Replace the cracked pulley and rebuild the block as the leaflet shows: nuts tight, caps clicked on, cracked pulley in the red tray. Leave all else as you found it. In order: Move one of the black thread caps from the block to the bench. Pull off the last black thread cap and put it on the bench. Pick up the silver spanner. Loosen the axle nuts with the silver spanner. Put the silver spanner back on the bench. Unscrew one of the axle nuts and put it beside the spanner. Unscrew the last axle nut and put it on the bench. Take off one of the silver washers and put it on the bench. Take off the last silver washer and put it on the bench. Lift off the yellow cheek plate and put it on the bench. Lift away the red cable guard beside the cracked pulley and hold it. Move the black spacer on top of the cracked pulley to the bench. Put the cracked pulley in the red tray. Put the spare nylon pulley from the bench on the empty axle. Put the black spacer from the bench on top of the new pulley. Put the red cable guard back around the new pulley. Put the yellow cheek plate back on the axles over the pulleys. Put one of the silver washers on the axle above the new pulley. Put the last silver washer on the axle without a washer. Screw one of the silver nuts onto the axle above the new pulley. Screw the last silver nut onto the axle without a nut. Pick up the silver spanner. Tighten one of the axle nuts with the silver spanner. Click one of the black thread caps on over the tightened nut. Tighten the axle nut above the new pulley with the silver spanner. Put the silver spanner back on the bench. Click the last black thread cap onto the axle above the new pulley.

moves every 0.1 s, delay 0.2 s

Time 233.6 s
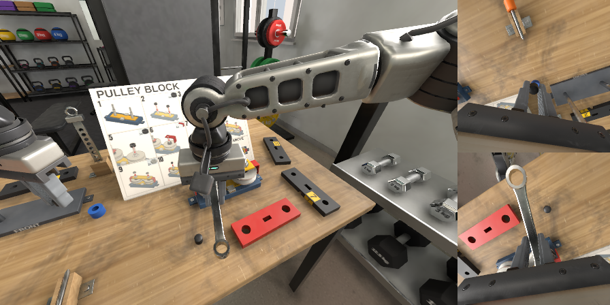C536 R492575309500600500402500483018e562506300 L418567304500600500401500516017e371532252 E500536

R503499493
R506499487
R507498486
R506497489500499500500
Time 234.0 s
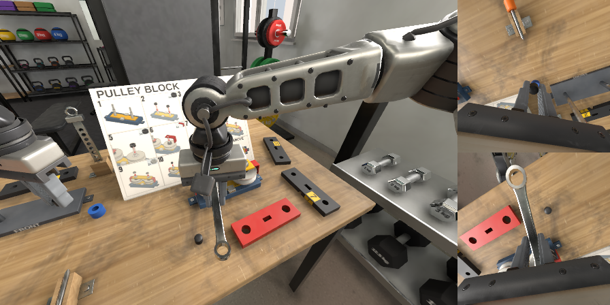C536 R493575307500600500402500483018e564505300 L418567304500600500401500516017e371532252 E500536

R507490495500496500500
R509482501500491500500
R521479508500485499500
R534481514500481499500
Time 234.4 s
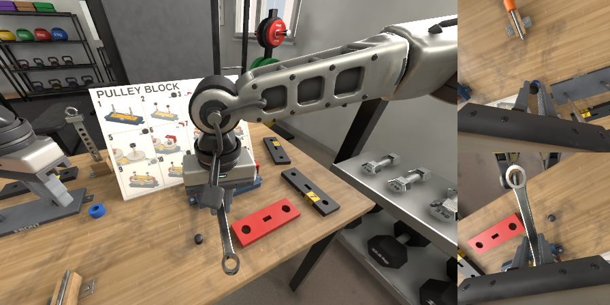C536 R496572303499600500403499478018e568503298 L418567304500600500401500516017e371532252 E500536

R542487518500479500500e539503489
R546493519500478500500
R547497520500478500500
R546500521500478499500
